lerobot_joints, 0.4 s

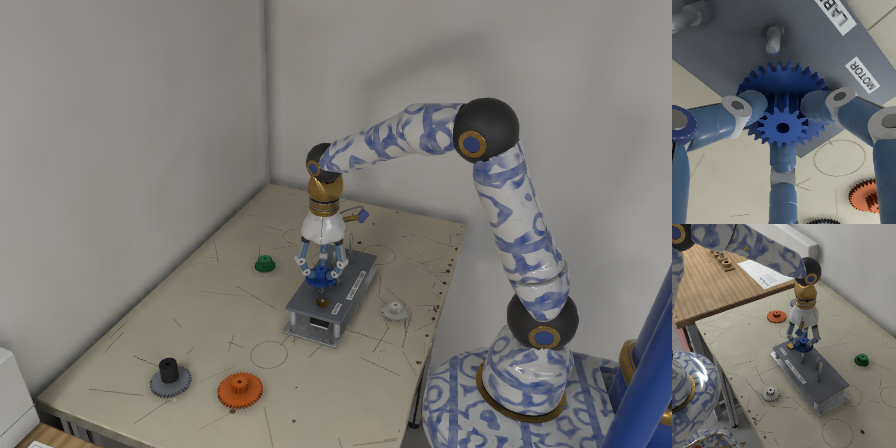R joints 4 20 -21 103 8 57 -125, 469 -161 115, 1 -1 -100, -11 99 -1, 26, tips 0 -21 146, 17 11 146, -19 10 146. Torso joints 504. Base. Camera 293 730 785, 14 -84 -52, -98 -19 4
{"j1.pos": 3.8, "j2.pos": 20.2, "j3.pos": -21.5, "j4.pos": 103.5, "j5.pos": 8.2, "j6.pos": 57.2, "j7.pos": -124.6, "grip.pos": 18, "thumb_x.pos": 0.0, "thumb_y.pos": -20.6, "thumb_z.pos": 146.4, "index_x.pos": 17.5, "index_y.pos": 10.6, "index_z.pos": 145.8, "middle_x.pos": -19.2, "middle_y.pos": 10.3, "middle_z.pos": 146.3, "t1.pos": 504.2, "forward.pos": 0.0, "left.pos": 0.0, "turn_left.pos": 0.0}

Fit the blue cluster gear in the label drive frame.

{"j1.pos": 4.1, "j2.pos": 21.0, "j3.pos": -21.2, "j4.pos": 104.4, "j5.pos": 8.6, "j6.pos": 55.5, "j7.pos": -124.9, "grip.pos": 8, "thumb_x.pos": 0.0, "thumb_y.pos": -11.5, "thumb_z.pos": 142.3, "index_x.pos": 9.5, "index_y.pos": 4.6, "index_z.pos": 141.8, "middle_x.pos": -8.9, "middle_y.pos": 2.9, "middle_z.pos": 141.3, "t1.pos": 504.2, "forward.pos": 0.0, "left.pos": 0.0, "turn_left.pos": 0.0}
